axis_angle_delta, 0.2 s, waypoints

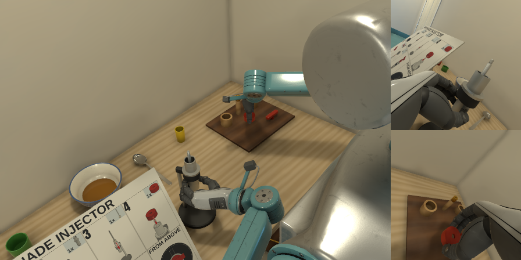R 568 -372 104, 0 0 -100, 63 -78 0, 33, tips 15 22 125, 24 69 125, 6 70 125. L 475 -13 143, 89 -31 -33, -33 -94 -1, 25, tips 15 -25 125, 25 -65 126, 7 -65 125. Base. Camera -16 375 857, 58 -49 -65, -71 -70 -10

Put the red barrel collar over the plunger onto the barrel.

right position: -0.3 1.2 3.3; rotation: 0.00 0.00 1.00 16.5; gripper: 1.8; thumb: 0.1 1.2 -0.3; index: -0.1 -0.6 -0.1; middle: 0.0 -0.6 -0.2
left position: 0.0 0.0 0.0; rotation: 0.95 -0.28 0.14 0.1; gripper: 1.0; thumb: 0.1 -1.5 -0.3; index: -0.1 0.9 -0.2; middle: 0.0 0.7 -0.2
base: 0.0 0.0 0.0
